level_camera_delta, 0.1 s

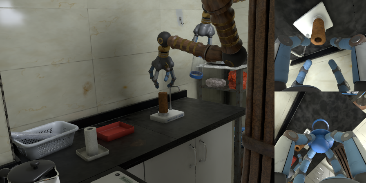R 395 140 1706, -13 96 25, 50 28 -82, 44, tips 0 -32 178, 32 -1 178, 0 32 177, -31 0 177. L 131 307 1607, -7 94 34, -58 24 -77, 81, tips 0 50 178, 50 0 178, 0 -50 178, -50 0 178. Camera 551, -1 22 98, 100 6 0

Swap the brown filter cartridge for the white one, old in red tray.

R525499508502506501486t500520490i468501483m501469483r530500484 L507521506500501499501t500500500i500500500m500500500r500500500
